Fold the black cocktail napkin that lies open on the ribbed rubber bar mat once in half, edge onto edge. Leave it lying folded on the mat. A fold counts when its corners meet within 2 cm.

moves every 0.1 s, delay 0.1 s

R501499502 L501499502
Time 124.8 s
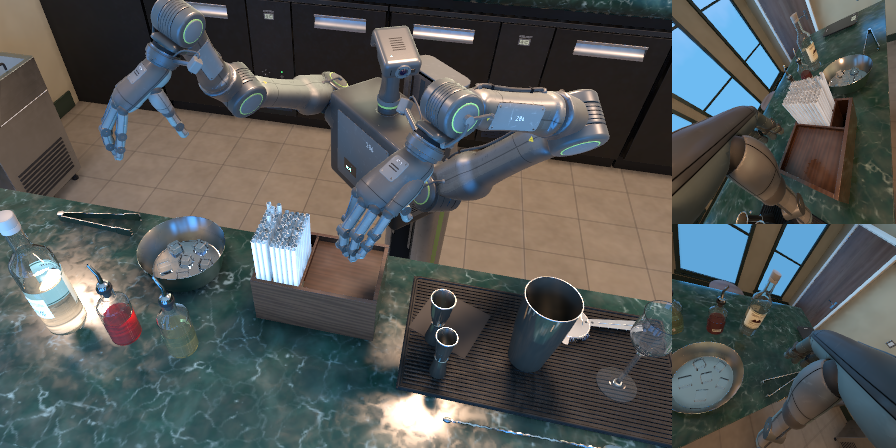C544 R400657466500600500415500447114t518487647i525624648m505625649r485625645l467623622e436666535 L513663410500600500585500553114t518513647i525376648m505376649r485375645l467377622e608638457

hold
Li501500500r500512501l500503501
Li502500500m501500500r500549492l502526508
Li503500500m502500500r502570465l507563495
Lm503500500r503561437l509573462
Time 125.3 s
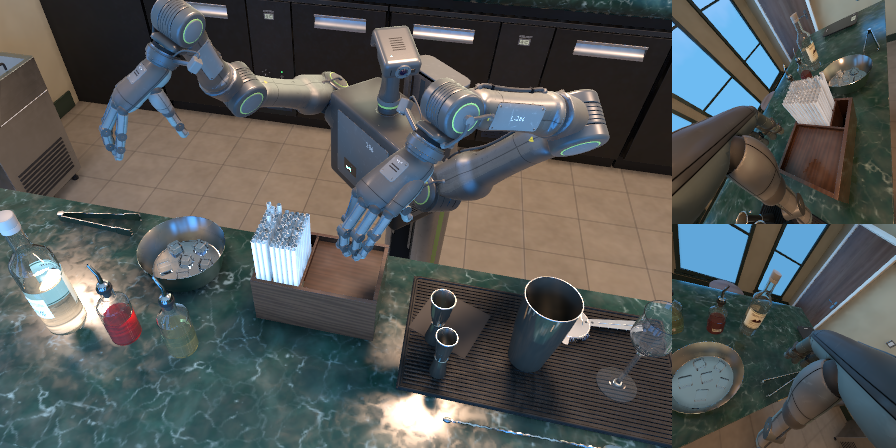C544 R401657466500600500415500447114t518487647i525624648m505625649r485625645l467623622e436666535 L513663410500600500585500553114t518513647i526376649m505376649r485392645l467384625e608638457

Lm502500500r503530444l505547445
Ll502515454
Lr500500491l500500482
Lt505499501i498501500m498501500l501500494
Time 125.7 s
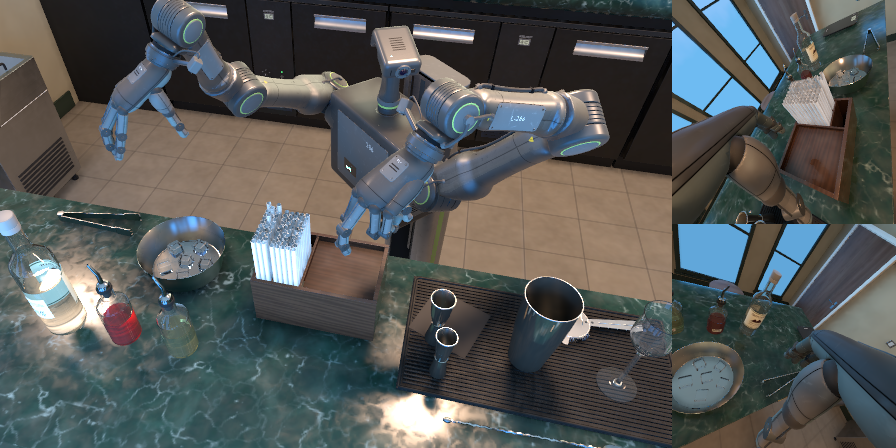C544 R401657466500600500415500447114t518487647i525624648m505625649r485625645l467623622e436666535 L513663410500600500585500553114t518513647i528376648m508376649r488452582l474454578e608638457

Lt516494501i498502500m497514501
Lt516494500i498514503m497514501
Lt514499499i499514503m498514500
Lt507505498i499514502m500514499
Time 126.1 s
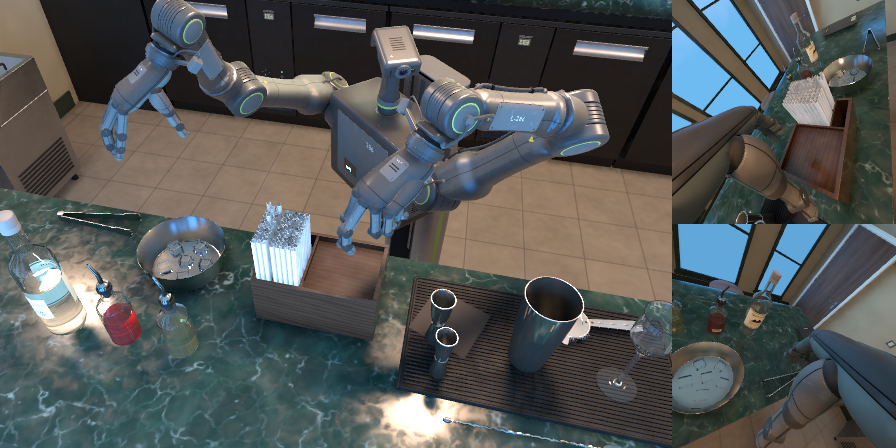C544 R401657466500600500415500447114t518487647i525624648m505625649r485625645l467623622e436666535 L513663410500600500585500553108t531509648i526380649m505386650r488452580l475454572e608638457

Lt503504499i500511501m500513499
Lt503498500i500509501m500511500
Lt507490500i500509500m500510500
Lt510487500m500509500
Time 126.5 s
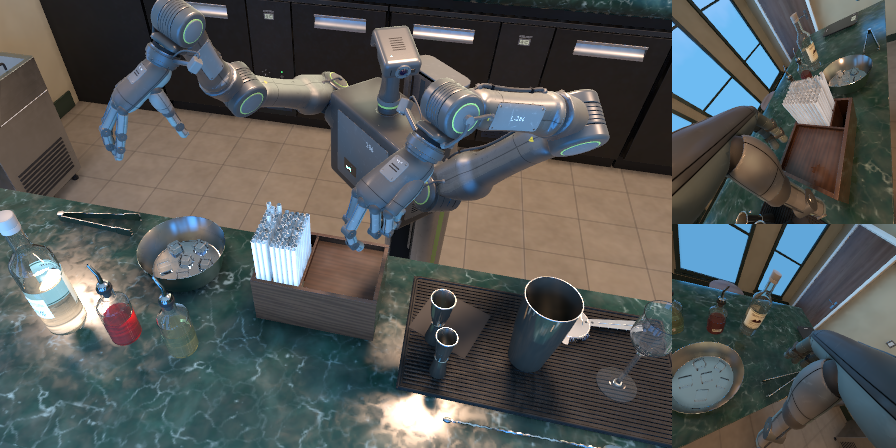C544 R401657466500600500415500447114t518487647i525624648m505625649r485625645l467623622e436666535 L513663410500600500585500553094t538511647i526397652m504401649r488452580l475454572e608638457

Lt510488499m500507500
Lt509490498i500504499
Lt508494498i500504499
Lt508497498i500504499
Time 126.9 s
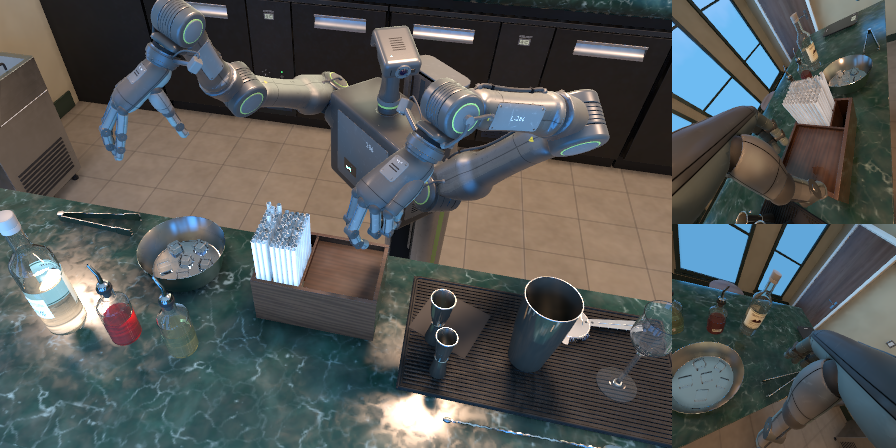C544 R401657466500600500415500447114t518487647i525624648m505625649r485625645l467623622e436666535 L513663410500600500585500553071t550496646i525404651m504411649r488452580l475454572e608638457

Lt508499498i500504499
Lt508499498i500504499
Lt508499497
Lt508499497
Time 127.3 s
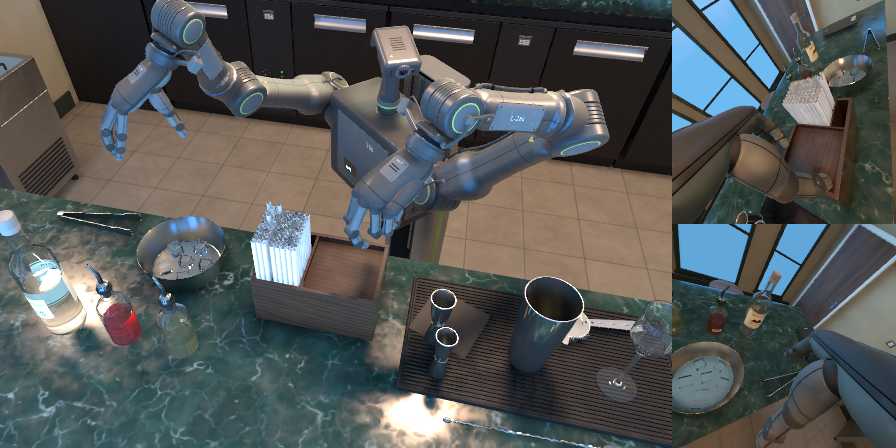C544 R401657466500600500415500447114t518487647i525624648m505625649r485625645l467623622e436666535 L513663410500600500585500553065t560493643i525410650m504411649r488452580l475454572e608638457

Lt508499497
L501498503t508500497
L501498504t508500497
Lt508499497
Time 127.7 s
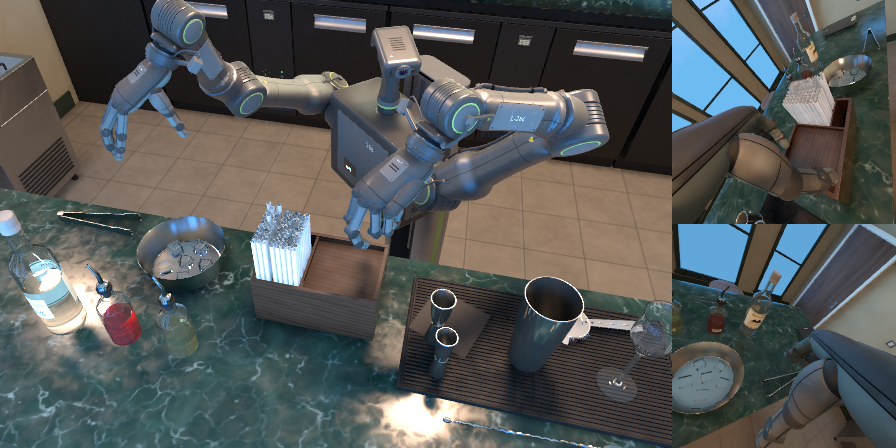C544 R401657466500600500415500447114t518487647i525624648m505625649r485625645l467623622e436666535 L513663410500600500585500553063t570492640i525411650m504411649r488452580l475454572e608638457

Lt507499497
Lt507499497
Lt507499496
Lt507499496
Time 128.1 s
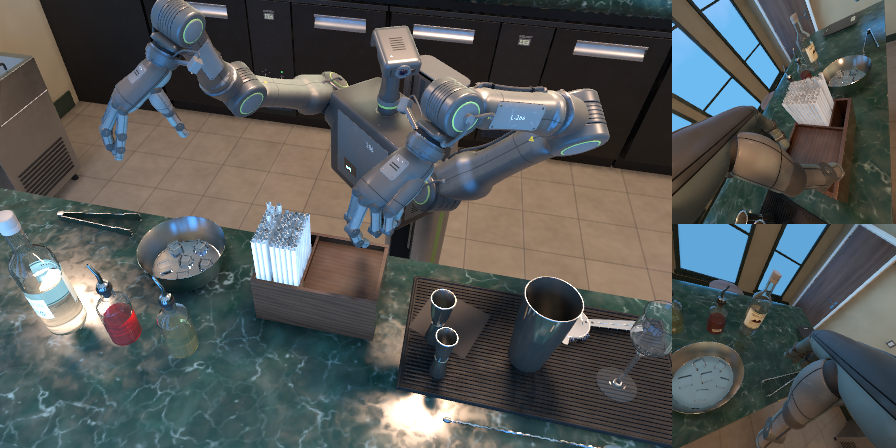C544 R401657466500600500415500447114t518487647i525624648m505625649r485625645l467623622e436666535 L514663410500600500585500553063t579491636i525411650m504411649r488452580l475454572e609638457

R500498503 L502497501t507499496
R500488508499500501500 L511490500497498502500t507499496
R499475513497500502500 L521480499494495505500t507498496
R499460520495500504500 L534465498491493509500t507498496
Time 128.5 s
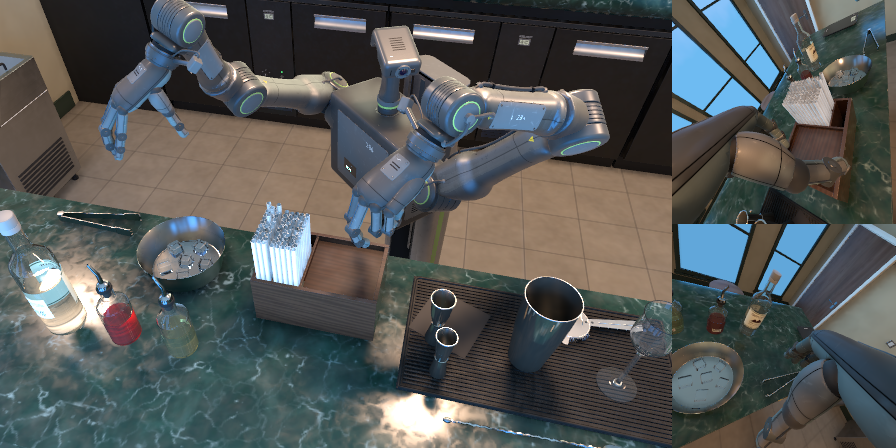C544 R400657466500600500415500447114t518487647i525624648m505625649r485625645l467623622e436666536 L514663410500600500585500553061t588490631i525411650m504411649r488452580l475454572e609639457

R500448526494499505500 L543453499489491511500t507498496
R501441531494499505500 L547445498488490513500t507498495
R501439533494499505500 L547441499487489514500t506498495
R502440535493499505500 L547440498486489514500t506498495
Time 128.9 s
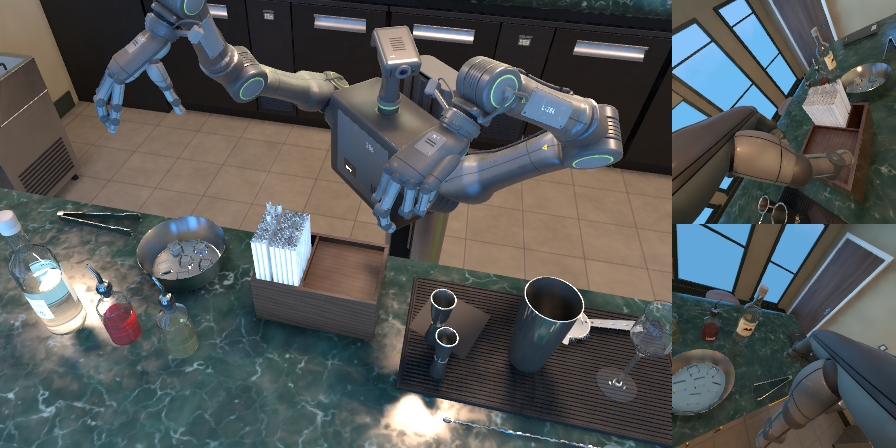C544 R400643472496600495416494446114t518487647i525624648m505625649r485625645l467623622e438657541 L525650408489599489579516560059t597488626i525411650m504411649r488452580l475454572e619646456

R503441535493499505500 L548440499486489514500t506498495
R505442537492499505500 L549441499486489515500t506498495
R506443538492499505500 L549443500486489515500t506498495
R507448536493499505500 L547448501487490513500t506498495
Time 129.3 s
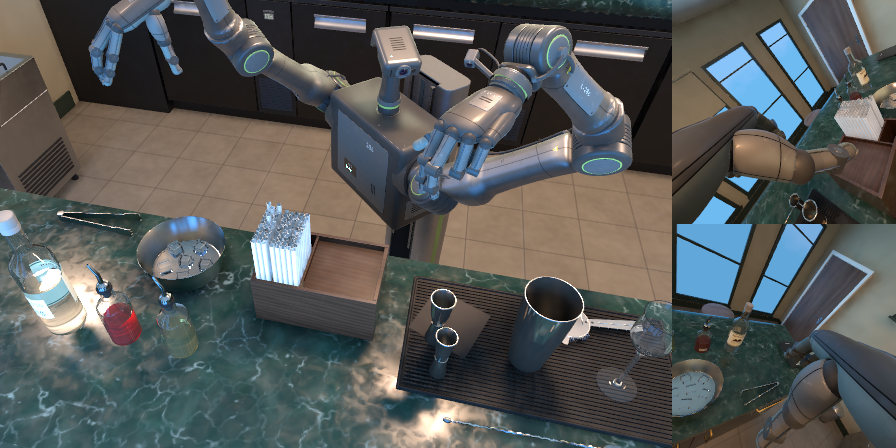C544 R400624482491599488417486446114t518487647i525624648m505625649r485625645l467623622e442644550 L539632406476593472567537564056t604485619i525411650m504411649r488452580l475454572e627651459

R507454533494499504500 L542455502489491512500t506498495
R506464527495499503500 L534465503491493509500t506498494
R505473521496499502500 L526474502494495507500t505498494
R503484514 L516484502496497504500t505497494
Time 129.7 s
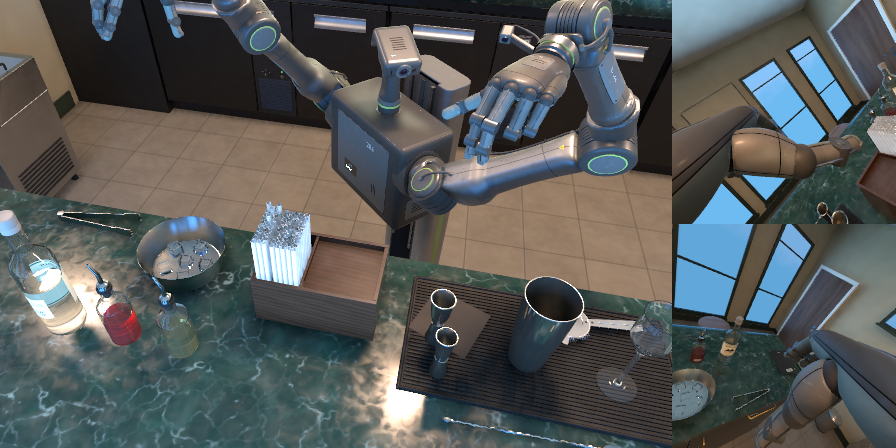C544 R402609492486597481418478447114t518487647i525624648m505625649r485625645l467623622e446634558 L552616406466584458554553565054t612482613i525411650m504411649r488452580l475454572e632654462

Lt505497494
Lt505497494
Lt505497494
L501498502t505497494
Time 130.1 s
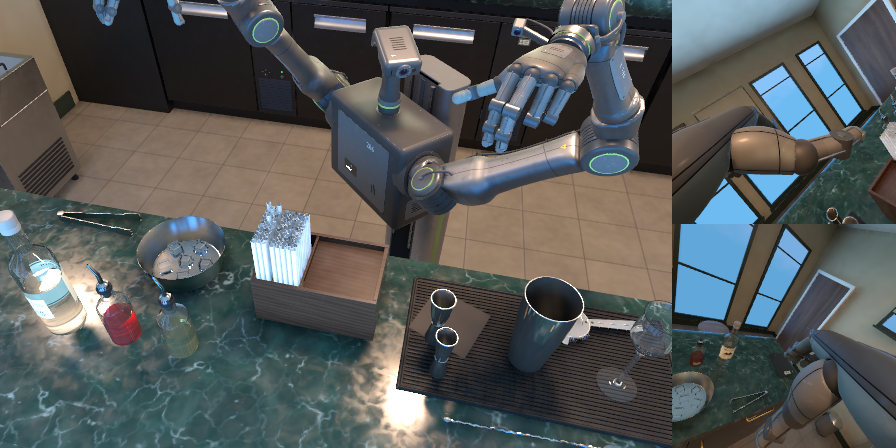C544 R403605495486597479419476447114t518487647i525624648m505625649r485625645l467623622e447632560 L556613406464582455551557564051t618479605i525411650m504411649r488452580l475454572e633654463

Lt505497494
Lt504497494
Lt504497493
R501499503 L500499502t504497493
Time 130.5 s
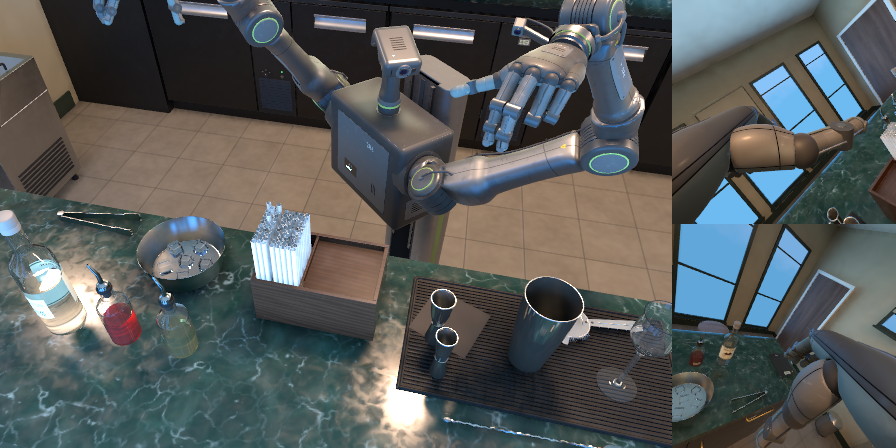C544 R403605495486597479419476447114t518487647i525624648m505625649r485625645l467623622e447632560 L556612406465582455551557564047t624475598i525411650m504411649r488452580l475454572e633654463

R501499505 Lt504497493
Lt504497493
Lt504497493
Lt503497493
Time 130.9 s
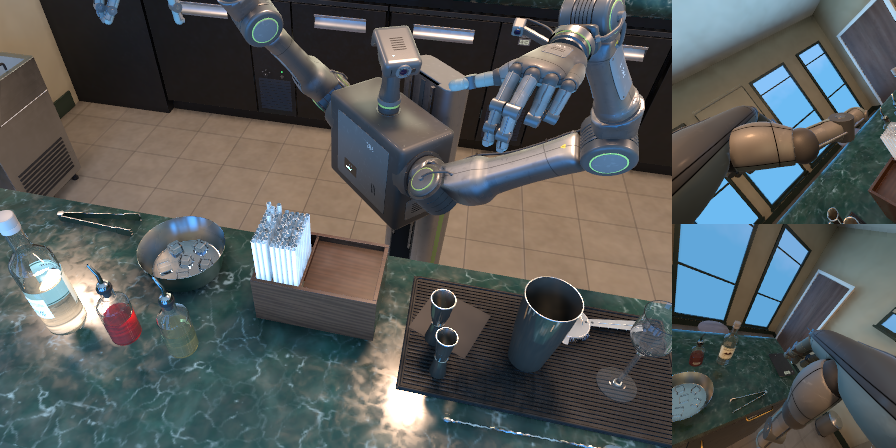C544 R403605495486597479419476447114t518487647i525624648m505625649r485625645l467623622e447632561 L556612406465582455551557564043t629472589i525411650m504411649r488452580l475454572e633654463

Lt503497493
Lt503496492
hold
R501500502 Lt502498496
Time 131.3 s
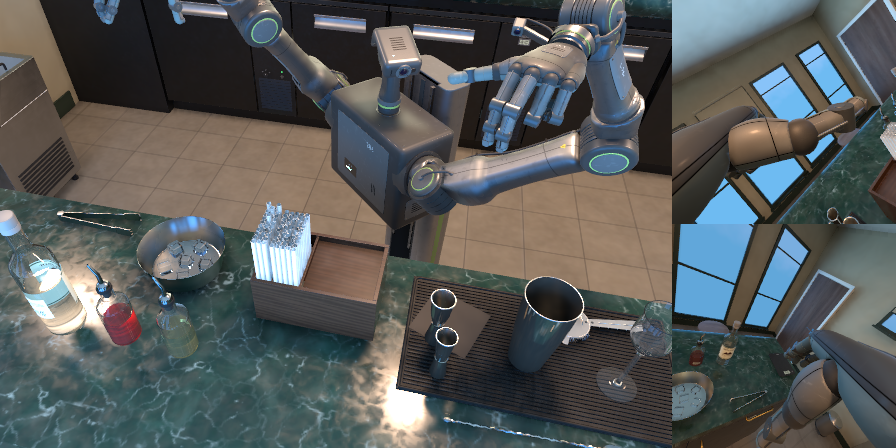C544 R403605495486597479419476447114t518487647i525624648m505625649r485625645l467623622e446632561 L556612406465582455551557564039t633468580i525411650m504411649r488452580l475454572e633654463

R501502502e501504499 L500502502
R501507502e500509498 L500506502e499508498
R501513502e500514499 L500512502e499513499
R500519502e501520499 L501517502e499519499
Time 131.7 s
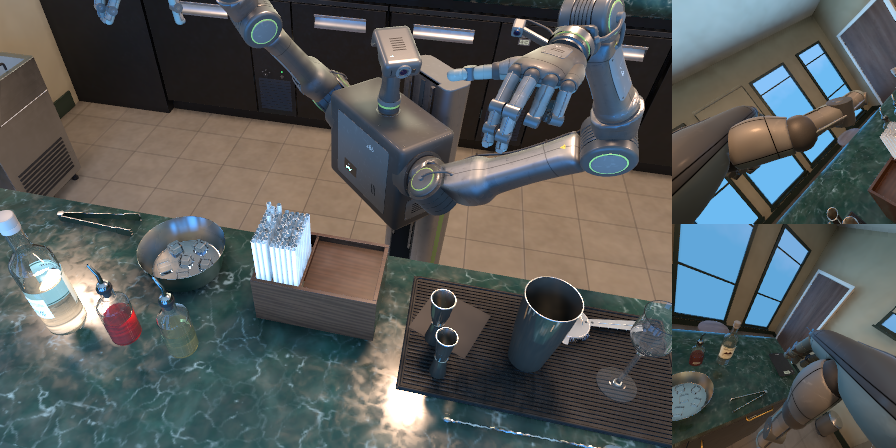C544 R403605495486597479419476447114t518487647i525624648m505625649r485625645l467623622e446633560 L556613406465582455551557564037t635466576i525411650m504411649r488452580l475454572e633655463

R500524503e499526498 L501523502e500525498
R501529503e494532497 L501528502e501530495
R501532503e490537495 L500532502e501534492
R501531502e493535496 L500531502e501533494
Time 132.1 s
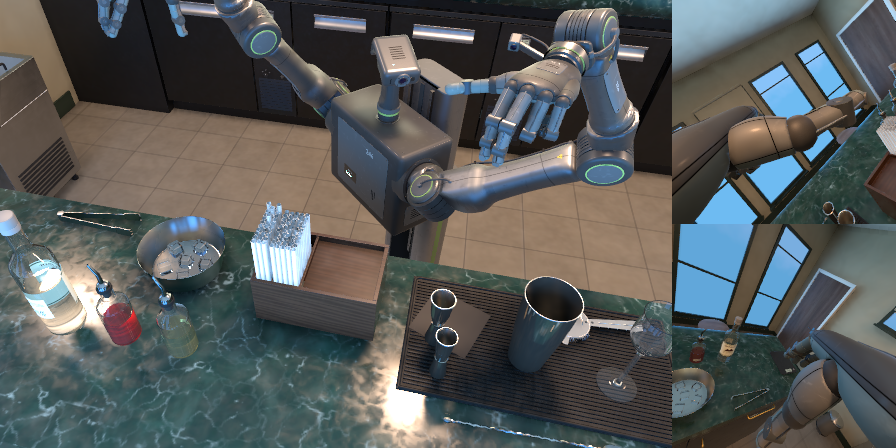C544 R403612495485597479419476447114t518487647i525624648m505625649r485625645l467623622e445641560 L556620406465582455551558564037t635466576i525411650m504411649r488452580l475454572e633662463

R501529502e497531497 L500529502e500530496
R501528502e500529499 L501527502e500528498
R501527503e501528499 L501526503e499528498
R501527503e501527499 L501526503e499527499
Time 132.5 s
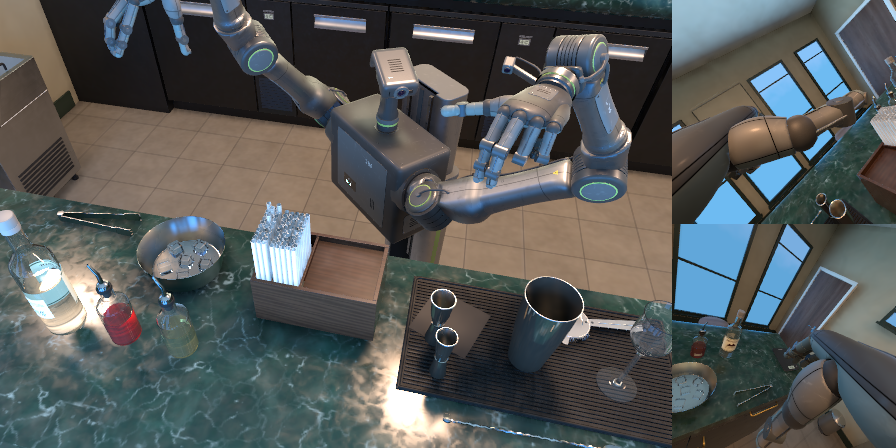C544 R403622495485597479419476447114t518487647i525624648m505625649r485625645l467623622e443651559 L556630406465582455551557564037t635466576i525411650m504411649r488452580l475454572e633672461

R500526502e503526500 L500525502e499527500
R500527502e501528499 L500526501e499528499
R501527502e502527499 L500526502e499528499
R501526503e502527499 L501526502e499528499
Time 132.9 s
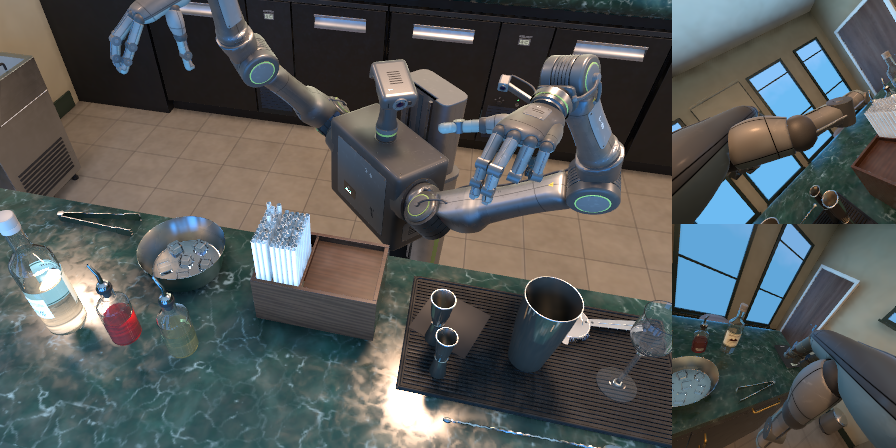C544 R403631495486597479419476447114t518487647i525624648m505625649r485625645l467623622e443660559 L556639406465582455551557564037t635466576i525411650m504411649r488452580l475454572e633680461

R501526502e503526500 L500526502e499527500
R501527502e501528499 L501527502e499528498
R501527502e501528499 L500527502e499528498
R500527502e501528499 L500526502e499528499
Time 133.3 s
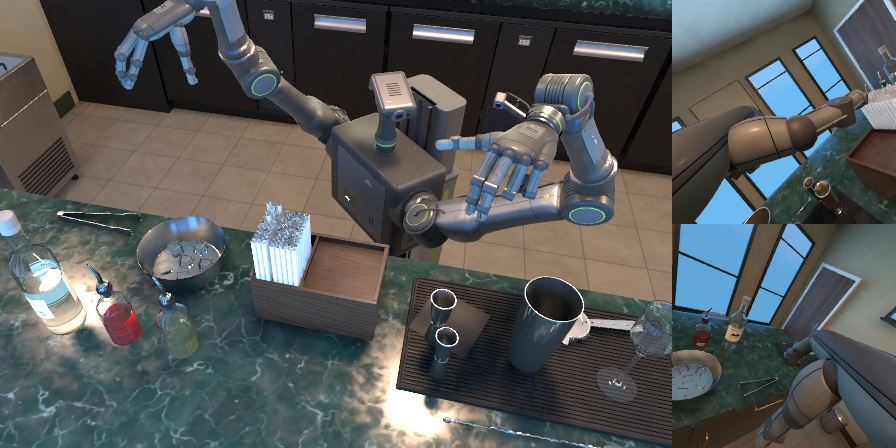C544 R403639495486597479419476447114t518487647i525624648m505625649r485625645l467623622e443668559 L556647406465582455551557564037t635466576i525411650m504411649r488452580l475454572e633689461

R500526502e503526500 L500525502e499527500
R501527502e501528499 L501526502e499528499
R501526503e502527500 L501525502e499527500
R501527502e501528499 L501526502e499528499
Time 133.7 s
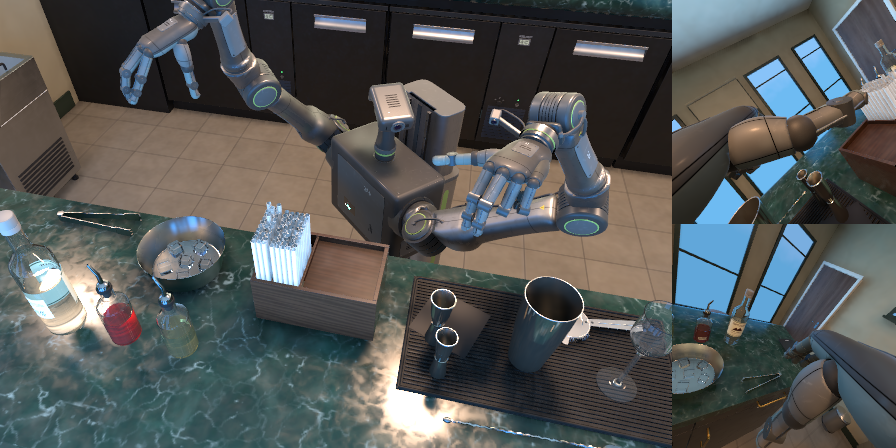C544 R403648495486597479419476447114t518487647i525624648m505625649r485625645l467623622e443677559 L556656406465582455551557564037t635466576i525411650m504411649r488452580l475454572e633697461

R500527502e502527499 L500526502e499528499
R500526502e502527500 L500526502e499528499
R500527502e501528499 L500527502e499528498
R501527502e501528499 L501527502e499528498
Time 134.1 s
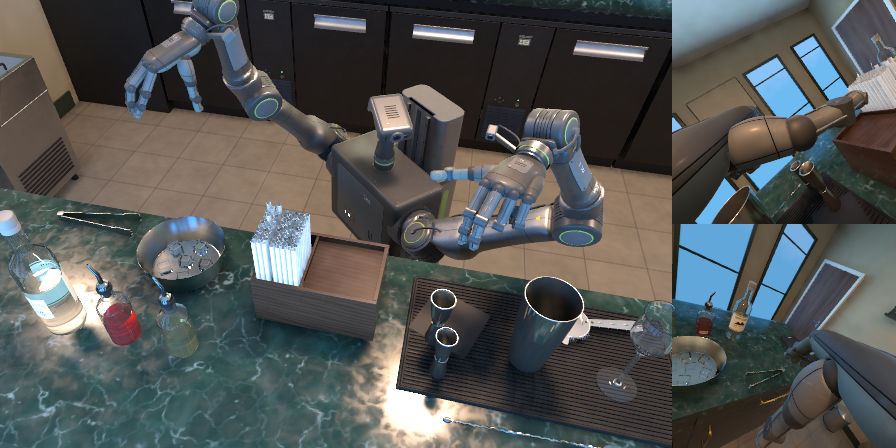C544 R403657495486597479419476447114t518487647i525624648m505625649r485625645l467623622e443686559 L556664406465582455551557564037t635466576i525411650m504411649r488452580l475454572e633706461

R501527502e500529499 L501527502e499529498
R501527502e502527499 L501526502e499527499
R501526502e503526500 L500525501e499527500
R500524502e507522502 L500523502e498524503
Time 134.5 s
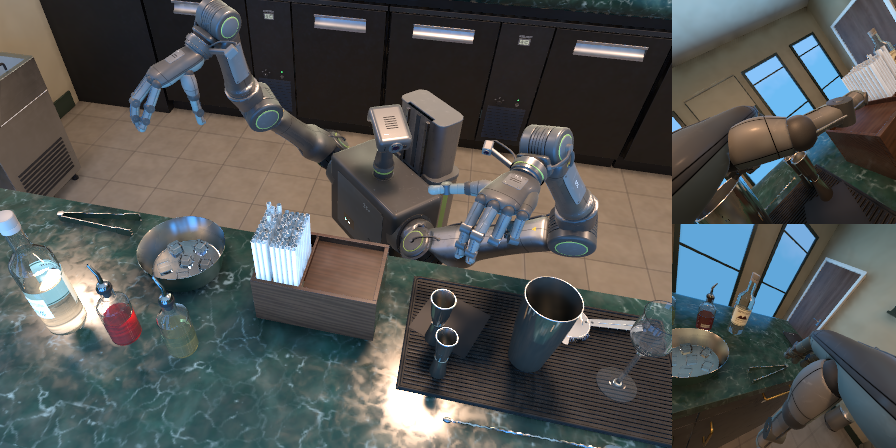C544 R403665495486597479419476447114t518487647i525624648m505625649r485625645l467623622e443694559 L556673406465582455551557564037t635466576i525411650m504411649r488452580l475454572e633715461

R500520502e514516505 L500519502e497520506
R500514502e512511504 L501514502e498515505
R501508503e508507502 L501508502e498510503
Re503504500
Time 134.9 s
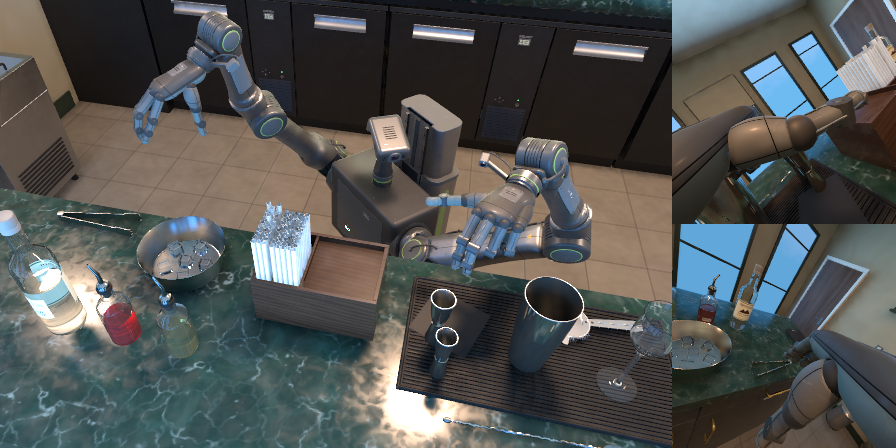C544 R403672495486597479419476446114t518487647i525624648m505625649r485625645l467623622e446700560 L556680406465582455551557564037t635466576i525411650m504411649r488452580l475454572e633721463

hold
hold
hold
hold
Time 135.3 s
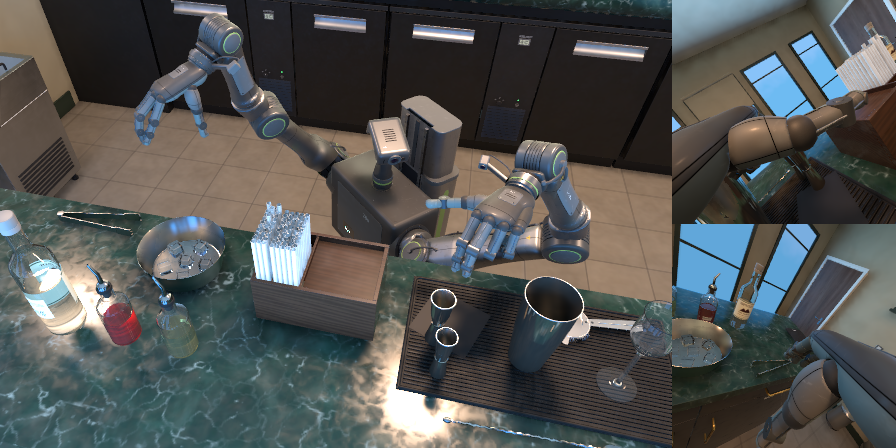C544 R403673496486597479419476447114t518487647i525624648m505625649r485625645l467623622e446701561 L556681406465582455551557564037t635466576i525411650m504411649r488452580l475454572e633723463

R500501502 L500500502
R500505502e501506499 L500504502e499506499
R500513502e501514499 L500512502e499513499
R501522501e499523498 L500521501e500523498
R501530501e492534495 L501529501e501531493
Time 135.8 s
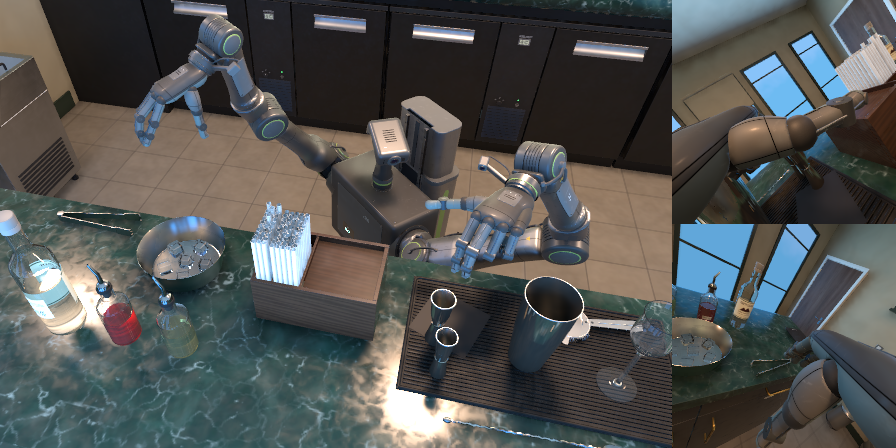C544 R403675496486597479419476447114t518487647i525624648m505625649r485625645l467623622e446703560 L556682406465582455551557564037t635466576i525411650m504411649r488452580l475454572e633724463

R501532501e490537495 L501532501e501534492
R500531502e493534496 L500530502e501532494
R501528503e498530498 L500528502e500529497
R501527503e499529499 L500527502e500529498
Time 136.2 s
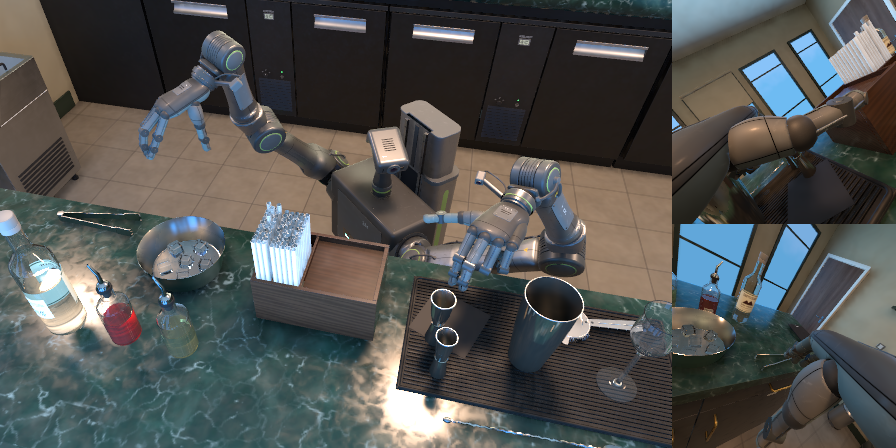C544 R403684495485597479419476447114t518487647i525624648m505625649r485625645l467623622e443713559 L556692406465582455551557564037t635466576i525411650m504411649r488452580l475454572e633734461

R501526503e501527499 L501526502e499528499
R500527502e502527499 L500526501e499527499
R500527501e502527499 L500526501e499528499
R501526502e503526500 L500525502e499527500
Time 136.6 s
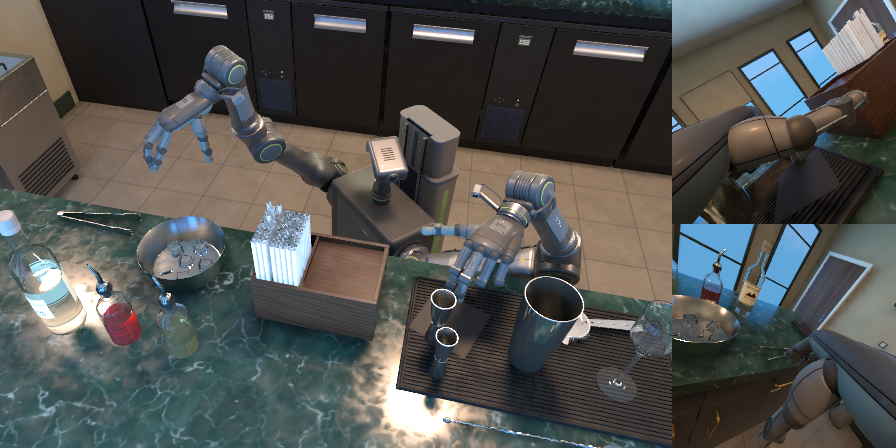C544 R403693495486597479419476447114t518487647i525624648m505625649r485625645l467623622e443722559 L556701406465582455551557564037t635466576i525411650m504411649r488452580l475454572e633742461

R501521502e511519503 L501521502e498522505
R501514502e514510504 L501513502e497515507
hold
hold
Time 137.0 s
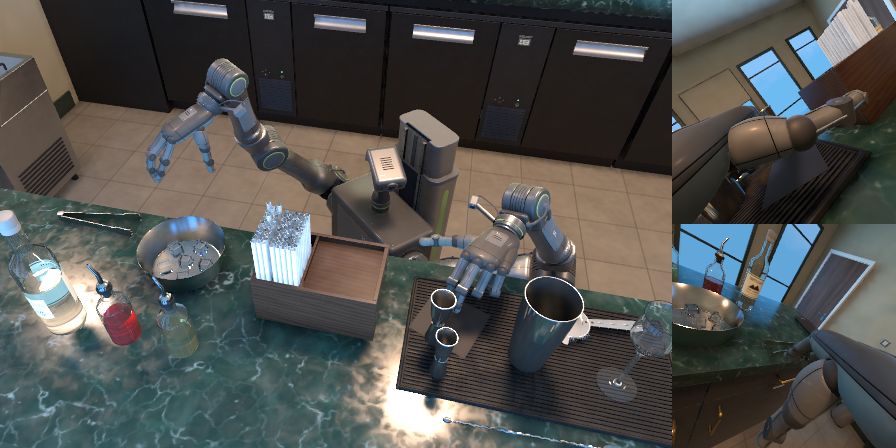C544 R403700495486597479419476447114t518487647i525624648m505625649r485625645l467623622e445728560 L556708406465582455551557564037t635466576i525411650m504411649r488452580l475454572e633750463

hold
hold
hold
hold
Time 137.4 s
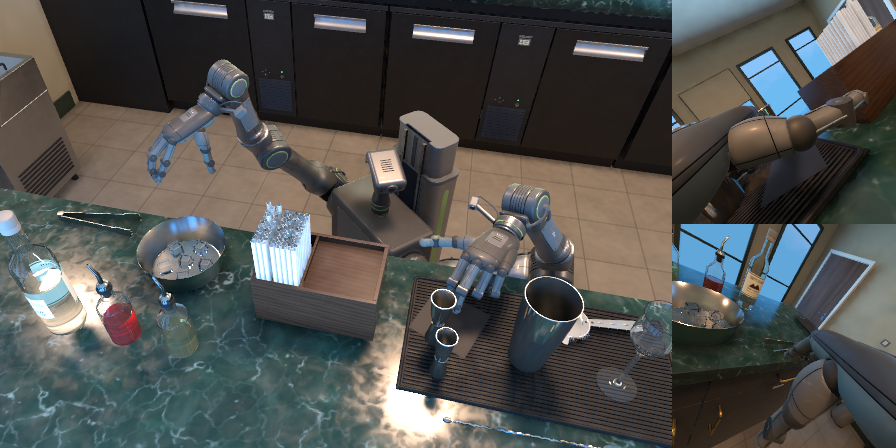C544 R403701496486597479419476447114t518487647i525624648m505625649r485625645l467623622e446728561 L556708406465582455551557564037t635466576i525411650m504411649r488452580l475454572e633750463

L496502497
L492506493
L489512490
L489516490
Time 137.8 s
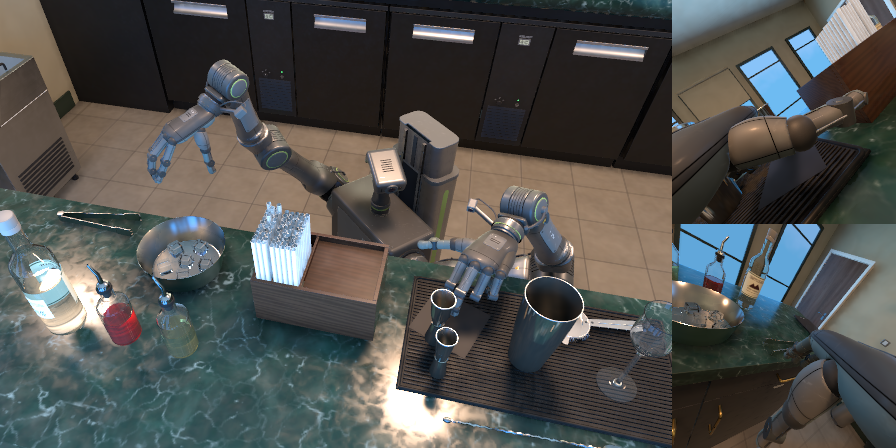C544 R403701496486597479419476447114t518487647i525624648m505625649r485625645l467623622e446729560 L555710404465582455551557564037t635466576i525411650m504411649r488452580l475454572e632750462

L491516492
L494514495
hold
L499504500
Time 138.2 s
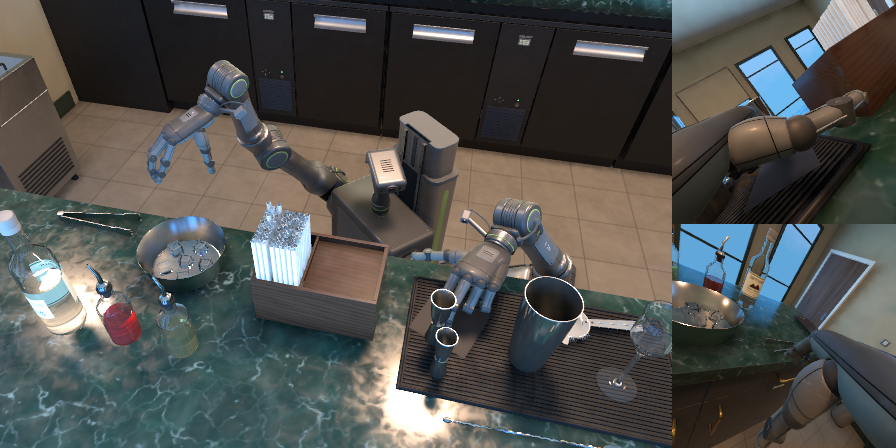C544 R403701495486597479419476447114t518487647i525624648m505625649r485625645l467623622e446729560 L552715401465582455550558564037t635466576i525411650m504411649r488452580l475454572e632755456

hold
hold
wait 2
L500501502
L500503502
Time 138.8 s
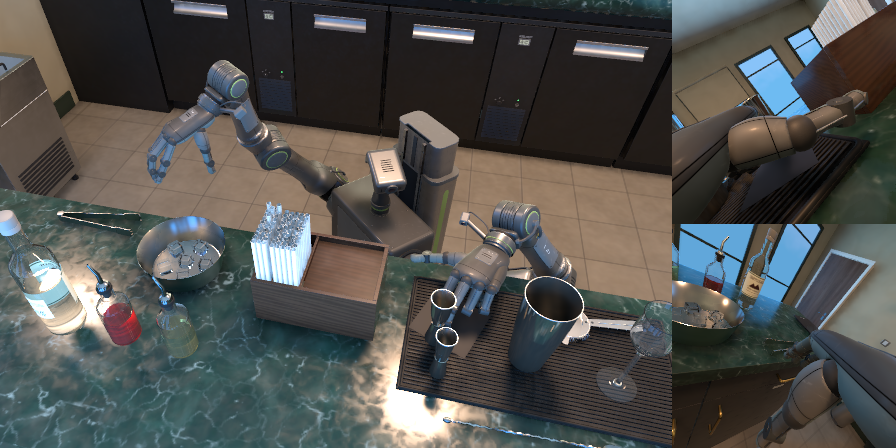C544 R403701496486597479419476447114t518487647i525624648m505625649r485625645l467623622e446729560 L552716401465582455551557564037t635466576i525411650m504411649r488452580l475454572e632756454

L500504502
L500505501
L500505502
L500498501
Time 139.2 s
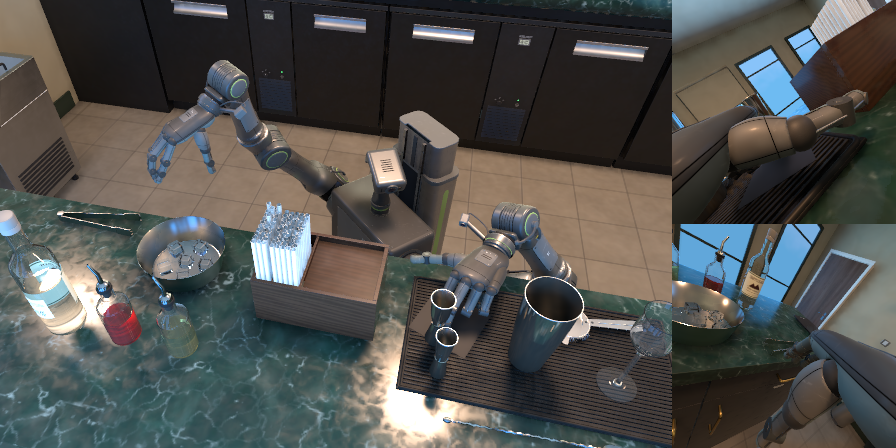C544 R403701496486597479419476447114t518487647i525624648m505625649r485625645l467623622e446729560 L552717401464582454550558564038t635466576i525410650m504410649r488452580l475454572e632758452

hold
hold
hold
hold
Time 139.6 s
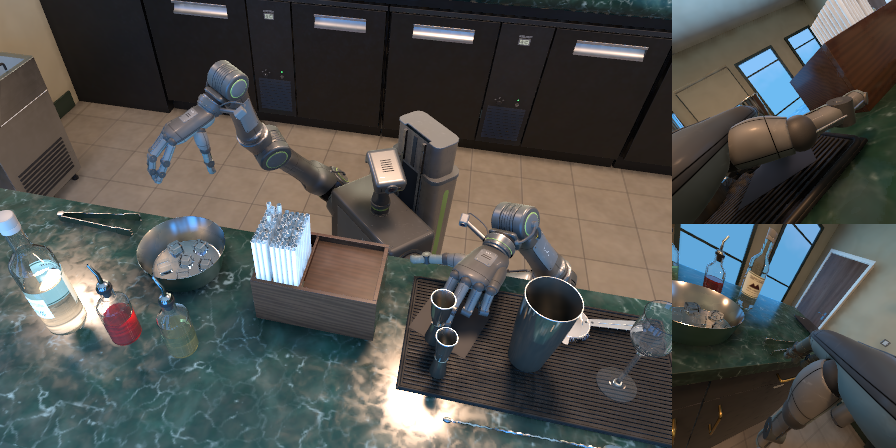C544 R403701496486597479419476447114t518487647i525624648m505625649r485625645l467623622e446729560 L552716401465582455551558564037t635466576i525411650m504411649r488452580l475454572e632757452

hold
L499498500
L498497499501500500500
L496497496
L495498495
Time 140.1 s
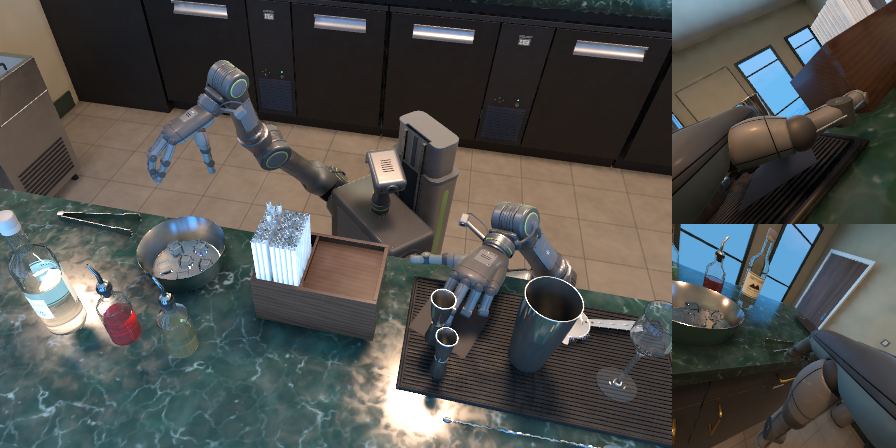C544 R403701496486597479419476447114t518487647i525624648m505625649r485625645l467623622e446729560 L552716401465582455551557565037t635466576i525411650m504411649r488452580l475454572e632757453

L494498494
L493499494
L493499495
L493499495
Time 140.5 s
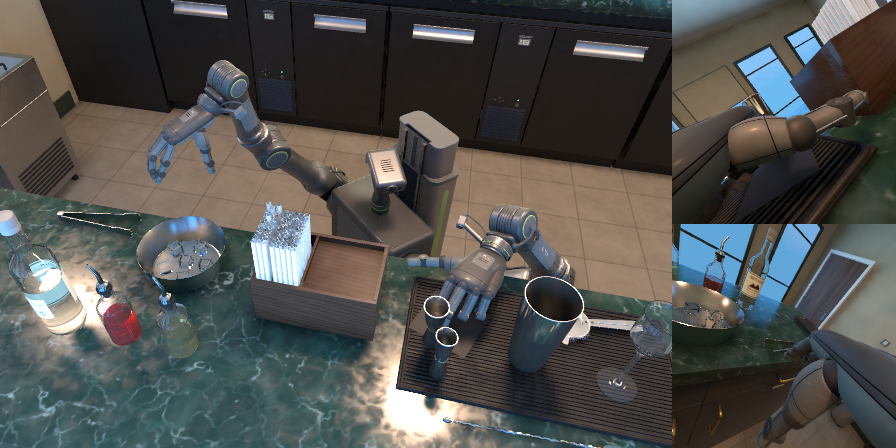C544 R403701496486597479419476447114t518487647i525624648m505625649r485625645l467623622e446729560 L550716399465582456551557565037t635466576i525411650m504411649r488452580l475454572e631755454

L493499495
L493499495m501500500
L493499495
L493498496
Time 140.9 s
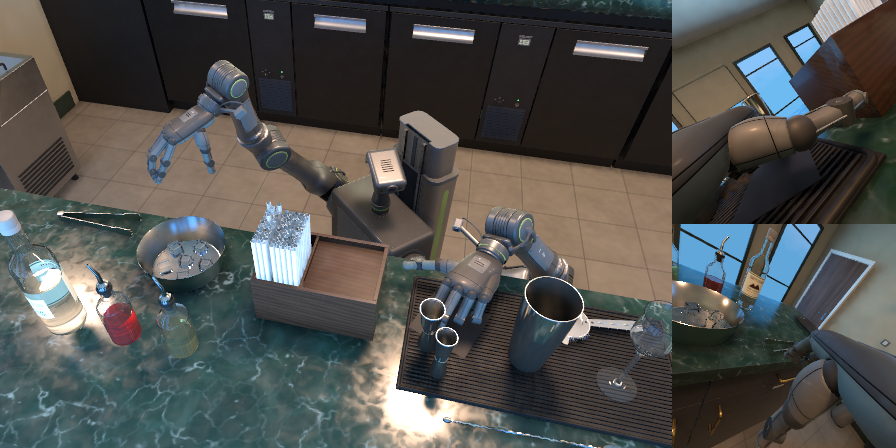C544 R403701496486597479419476447114t518487647i525624648m505625649r485625645l467623622e446729560 L547716397465582456551557565037t635466576i525411650m505411649r488452580l475454572e630754454

L492498496
L492498496
L493499495
L493499495m499500500
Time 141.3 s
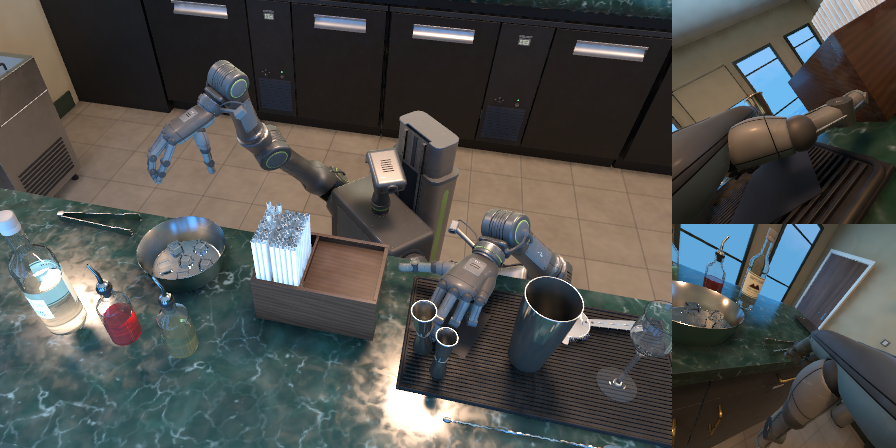C544 R403701496486597479419476447114t518487647i525624648m505625649r485625645l467623622e446729560 L545716395465582456551557565037t635466576i525411650m505411649r488452580l475454572e629752454

hold
L497499499m498500499
hold
hold
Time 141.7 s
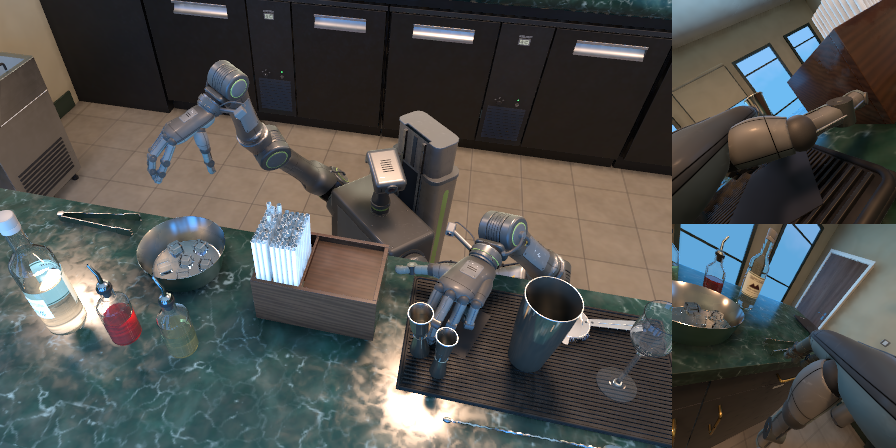C544 R403701496486597479419476447114t518487647i525624648m505625649r485625645l467623622e446729560 L543716393465582455551557565037t635466576i525411650m504412649r488452580l475454572e628751454

Lm501499501
Lm503499502
Lm504499502
hold
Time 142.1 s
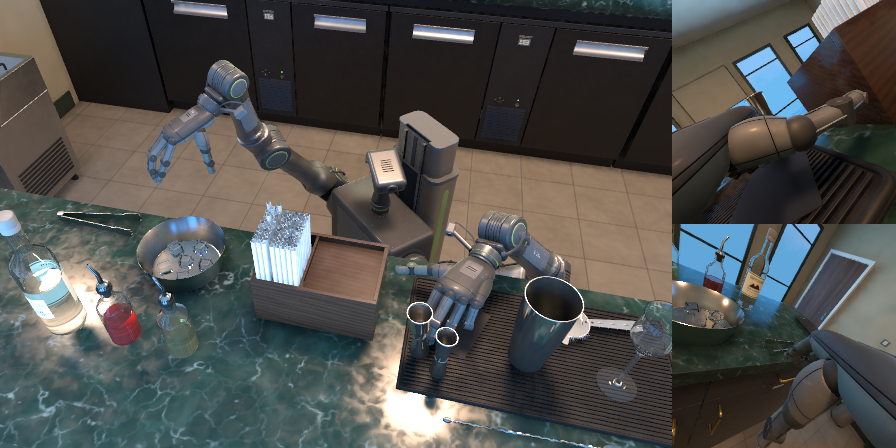C544 R403701496486597479419476447114t518487647i525624648m505625649r485625645l467623622e446729560 L543716393465582455551557565037t635466576i525411650m505411650r488452580l475454572e628751454

Lm501500500
Lm498501499
Lm496501498
hold
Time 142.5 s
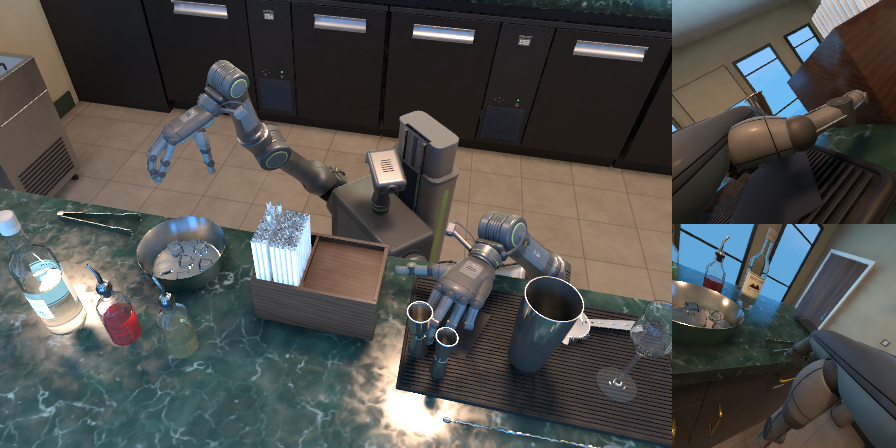C544 R403701496486597479419476447114t518487647i525624648m505625649r485625645l467623622e446729560 L543716393465582455551557565037t635466576i525411650m506412650r488452580l475454572e628751454

Lm499500500
hold
Lm501499501
hold
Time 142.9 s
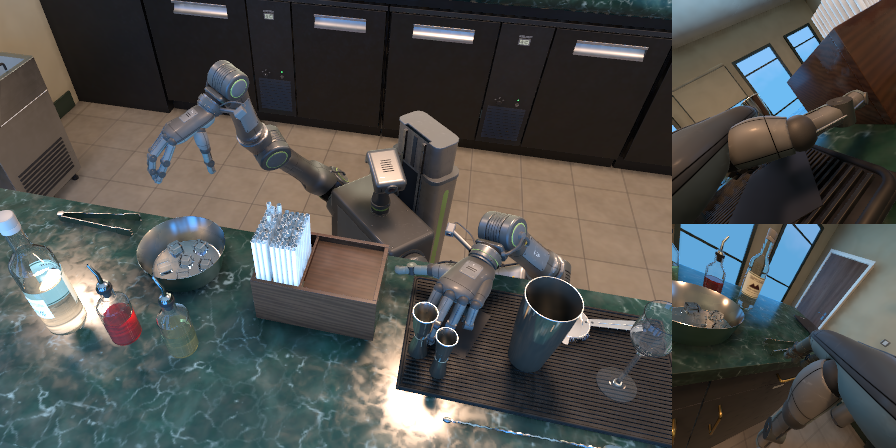C544 R403701496486597479419476447114t518487647i525624648m505625649r485625645l467623622e446729560 L543716393465582455551557565037t635466576i525411650m504412649r488452580l475454572e628751454

hold
hold
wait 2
L501499503
L502499504
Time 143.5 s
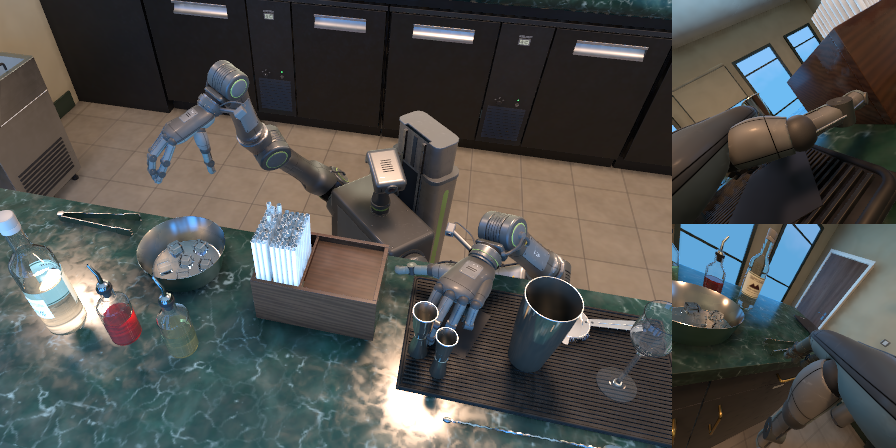C544 R403701496486597479419476447114t518487647i525624648m505625649r485625645l467623622e446729560 L543716393465582455551557565037t635466576i525411650m504411649r488452580l475454572e628751454

L503499505
L504498505
L505498505
L508498506500498500500
